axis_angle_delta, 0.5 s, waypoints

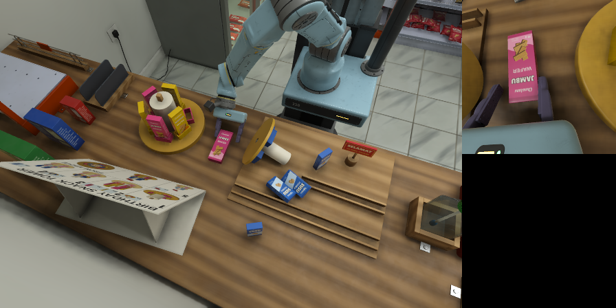R 481 -239 866, 79 6 -61, 8 -100 0, 63. Base. Camera 887 39 1604, -42 -25 -87, -40 92 -7

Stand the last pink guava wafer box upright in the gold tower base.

position: 0.0 0.1 -0.2; rotation: 0.91 0.16 -0.37 0.1; gripper: 2.3
base: 0.0 0.1 0.0
